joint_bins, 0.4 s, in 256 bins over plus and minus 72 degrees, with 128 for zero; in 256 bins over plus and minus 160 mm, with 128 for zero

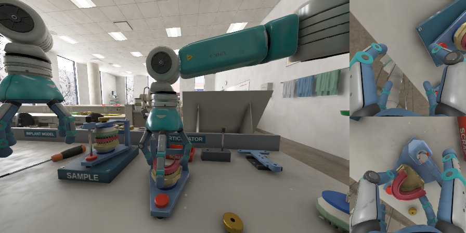R joints 100 26 -85 88 -80 79 -5, 438 -2 67, 0 1 -100, -9 -100 -1, 60, tips 0 -33 123, 79 0 121, 0 41 123, -79 0 121. L joints 110 71 -101 114 -70 74 60, 425 257 129, 0 -1 -100, 100 3 0, 96, tips 0 55 123, 54 0 123, 0 -54 123, -55 0 123. Torso joints 387. Base. Camera 169 -7 202, 99 -7 -11, -7 -100 0

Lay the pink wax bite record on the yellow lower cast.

128 128 128 128 128 128 128 140 128 121 129 128 128 128 128 137 129 128 128 128 128 128 128 128 128 128 128 194 128 128 128 128 128 128 128 128 128 128 128 128 128 128 128 128
